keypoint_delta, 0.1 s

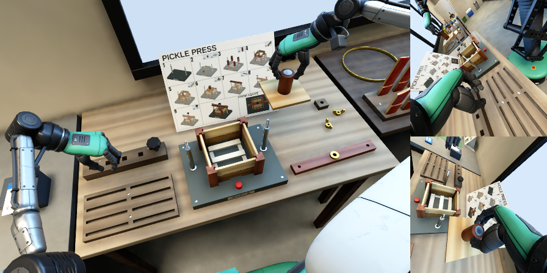R 189 513 576, 0 100 0, -96 0 28, 33, tips 15 22 124, 24 70 125, 6 70 125, -10 42 56, -22 42 51. L -335 599 350, 0 100 0, -98 0 -22, 19, tips 15 -30 125, 24 -64 125, 7 -64 125, -9 -40 66, -22 -39 59. Base. Camera 796, -8 81 58, 100 10 0

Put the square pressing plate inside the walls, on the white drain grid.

R439493480487501504514501496t501515497i499492498m500493498r500502499l500500500 L500500500504500501495500499t500500499i500500500m500500500r500500500l500500500 B500500500
